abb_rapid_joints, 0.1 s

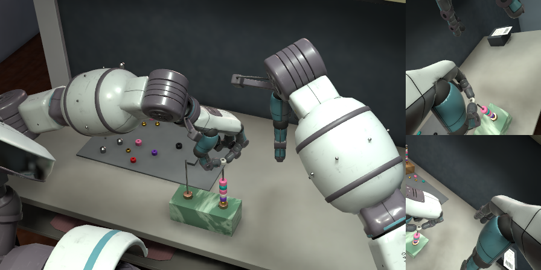R joints 97 78 -22 125 -99 97 -140, 589 -403 306, 0 0 -100, 100 0 0, 119, tips 21 -14 152, 30 130 154, 6 130 155. L joints 118 7 -68 112 56 -92 55, 597 -265 186, 2 -1 -100, -77 64 -2, 1, tips 24 -42 133, 27 -73 135, 9 -54 82. Torso joints 271. Base. Camera -406 -519 1071, 76 22 -61, 26 -96 -3
T_ROB_R: MoveAbsJ [96.6,77.8,-22.5,125.4,-98.6,97.3,-140.4], vmax, fine, tool0;
T_ROB_R: g_MoveTo 119.0;
T_ROB_R: Set_thumb [21.3,-13.6,151.9];
T_ROB_R: Set_index [29.9,129.6,153.6];
T_ROB_R: Set_middle [5.8,130.3,154.5];
T_ROB_L: MoveAbsJ [117.8,6.7,-68.3,111.5,55.7,-92.5,55.5], vmax, fine, tool0;
T_ROB_L: g_MoveTo 1.5;
T_ROB_L: Set_thumb [23.9,-41.9,132.5];
T_ROB_L: Set_index [27.4,-73.2,134.7];
T_ROB_L: Set_middle [8.5,-54.4,81.5];
Set_torso [271.3];
Set_base [0.0,0.0,0.0];

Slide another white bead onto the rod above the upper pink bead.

T_ROB_R: MoveAbsJ [96.7,77.8,-22.4,125.4,-98.6,97.4,-140.4], vmax, fine, tool0;
T_ROB_R: Set_thumb [21.2,-13.5,151.9];
T_ROB_R: Set_index [30.0,129.5,153.6];
T_ROB_L: MoveAbsJ [117.7,6.6,-68.5,111.7,55.6,-92.5,55.8], vmax, fine, tool0;
T_ROB_L: g_MoveTo 0.0;
T_ROB_L: Set_thumb [24.3,-44.7,131.5];
T_ROB_L: Set_index [27.8,-70.8,133.8];
T_ROB_L: Set_middle [8.5,-54.4,81.4];
Set_base [0.1,0.0,0.0];
